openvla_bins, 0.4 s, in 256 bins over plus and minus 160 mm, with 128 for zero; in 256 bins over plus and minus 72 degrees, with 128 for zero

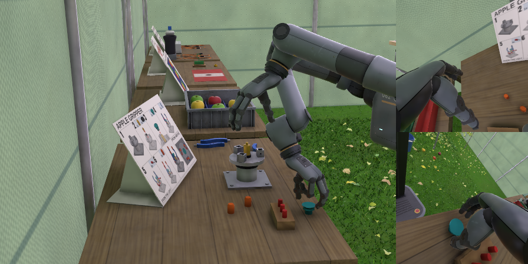R 330 198 1418, 1 96 29, 68 21 -70, 58, tips 17 10 123, 27 84 125, 6 84 125, -13 40 67. L 147 -30 1293, 2 96 29, 92 -13 36, 96, tips 17 13 122, 29 -106 123, 6 -107 125, -18 -107 121. Base. Camera 1510, -2 -96 -29

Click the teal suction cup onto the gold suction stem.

128 142 132 128 128 128 153 128 128 128 128 128 128 128 128 128 128 128 128 128 128 128 128 128 128 255 128 128 128 128 128 128 128 128 128 128 128 128 128 128 128
